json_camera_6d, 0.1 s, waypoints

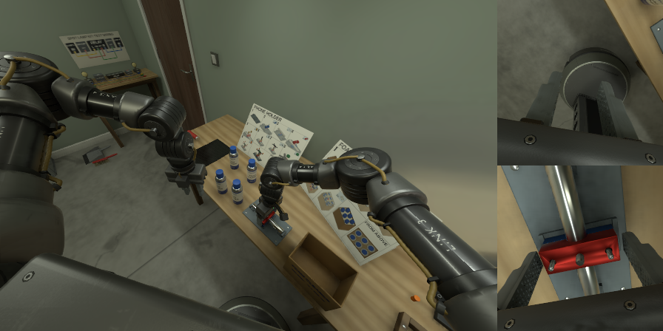R 82 223 739, -1 70 72, -72 49 -49, 87. L -191 91 589, 0 70 71, 99 7 -7, 39. Base. Camera 726, 0 -70 -71
{"right": {"position": [0.082, 0.223, 0.739], "rotation": [0.690, 0.521, -0.502, -0.724, 0.490, -0.485], "gripper": 0.087}, "left": {"position": [-0.191, 0.091, 0.589], "rotation": [0.100, -0.710, 0.697, 0.995, 0.068, -0.074], "gripper": 0.039}, "base": [0.000, 0.000, 0.000]}

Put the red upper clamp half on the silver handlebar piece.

{"right": {"position": [0.082, 0.222, 0.739], "rotation": [0.690, 0.517, -0.507, -0.724, 0.494, -0.481], "gripper": 0.089}, "left": {"position": [-0.190, 0.091, 0.589], "rotation": [0.092, -0.711, 0.698, 0.996, 0.063, -0.067], "gripper": 0.039}, "base": [0.000, 0.000, 0.000]}
